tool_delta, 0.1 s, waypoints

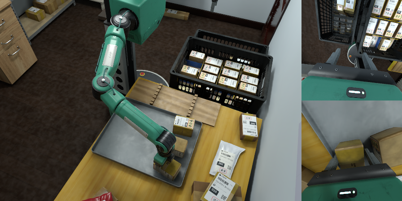R 59 1113 484, 0 100 -1, 56 1 83, 81. L 408 866 1446, 0 100 1, -39 1 -92, 72. Base. Camera 1916, 0 79 61, 100 0 0

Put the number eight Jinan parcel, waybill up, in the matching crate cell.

R500500499500500500494 L499500499499500500514 B500500500
